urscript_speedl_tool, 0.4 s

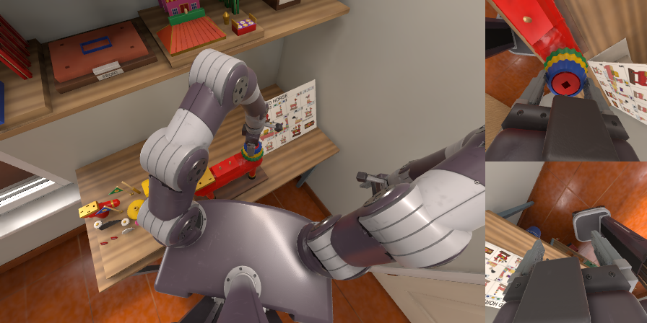R 439 649 181, 1 100 0, -20 0 -98, 94. L 44 678 427, 0 100 1, 25 -1 97, 75. Base. Camera 972, 0 89 46, 100 0 0

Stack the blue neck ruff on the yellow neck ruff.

speedl(in_tool([0.000, 0.000, 0.000, 0.00, 0.00, 0.00]), a=5) # right
rq_move(0) # right
speedl(in_tool([0.000, 0.001, 0.006, 0.00, 0.00, 0.01]), a=5) # left
rq_move(64) # left
set_base([0.000, 0.000, 0.000])
